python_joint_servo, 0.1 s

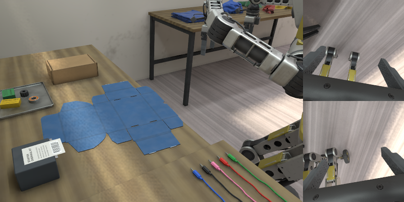R joints -5 114 16 110 116 -92 25, 348 -388 186, 0 0 -100, 0 -100 0, 110. L joints 112 3 -92 69 111 -97 67, 453 -40 196, 0 0 -100, 0 -100 0, 110. Torso joints 279. Base. Camera 69 1119 607, 44 -74 -51, -85 -52 1
right.servo_j([-0.080, 1.993, 0.284, 1.917, 2.032, -1.598, 0.430])
right.gripper.move(0.110)
left.servo_j([1.960, 0.047, -1.613, 1.208, 1.943, -1.686, 1.176])
left.gripper.move(0.110)
torso.move(0.279)
base.move(0.000, 0.000, 0.000)

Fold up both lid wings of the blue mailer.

right.servo_j([-0.091, 1.999, 0.288, 1.912, 2.035, -1.594, 0.428])
left.servo_j([1.957, 0.045, -1.614, 1.200, 1.943, -1.686, 1.171])
base.move(0.013, 0.000, -0.002)
